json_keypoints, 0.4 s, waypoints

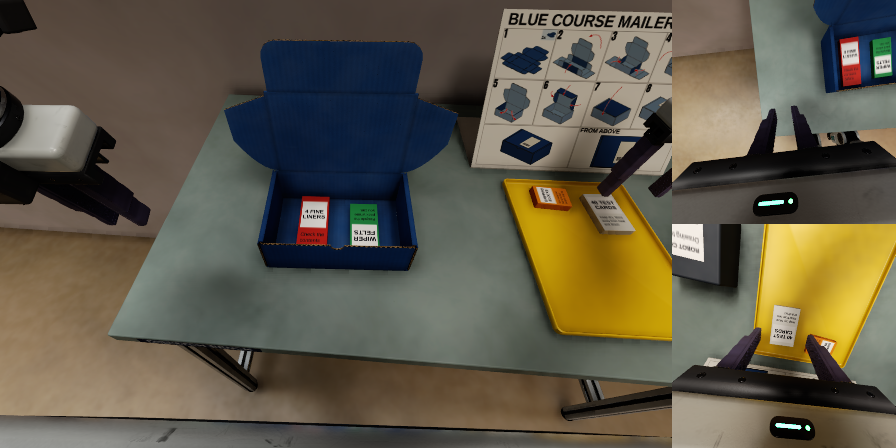R 541 -524 82, 0 0 -100, -2 100 0, 84. L 374 273 192, 26 0 -97, 0 -100 0, 28. Base. Head 2 54. Camera 143 2 496, 59 2 -81, 3 -100 0
{"right": {"points": [541.3, -524.1, 202.5, 541.9, -575.6, 82.3, 540.3, -471.8, 82.6]}, "left": {"points": [342.8, 273.4, 307.9, 374.0, 249.5, 192.1, 373.8, 297.2, 192.0]}, "base": [0.0, 0.0, 0.000], "head": [0.028, 0.940]}

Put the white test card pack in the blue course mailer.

{"right": {"points": [540.9, -523.0, 140.3, 541.7, -574.4, 20.1, 540.0, -470.6, 20.5]}, "left": {"points": [343.3, 273.0, 307.7, 374.4, 249.2, 191.8, 374.2, 296.8, 191.8]}, "head": [0.029, 0.937]}
